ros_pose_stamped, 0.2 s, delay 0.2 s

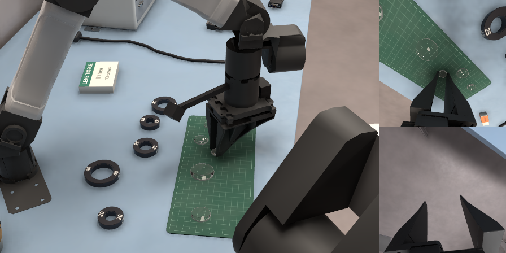R 396 -294 116, 0 2 -100, 1 100 2, 75. L 384 183 17, -1 0 -100, 3 100 0, 19. Camera 30 -460 626, 34 72 -61, 90 -44 -2
right_pose: {position: {x: 0.3962, y: -0.2939, z: 0.1160}, orientation: {x: 0.005, y: 1.000, z: 0.010, w: 0.001}}
right_gripper: {position: 0.0750}
left_pose: {position: {x: 0.3841, y: 0.1827, z: 0.0170}, orientation: {x: -0.013, y: -1.000, z: 0.000, w: 0.004}}
left_gripper: {position: 0.0192}

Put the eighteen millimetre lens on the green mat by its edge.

left_pose: {position: {x: 0.3823, y: 0.1827, z: 0.0193}, orientation: {x: -0.013, y: -1.000, z: -0.002, w: 0.009}}
left_gripper: {position: 0.0283}
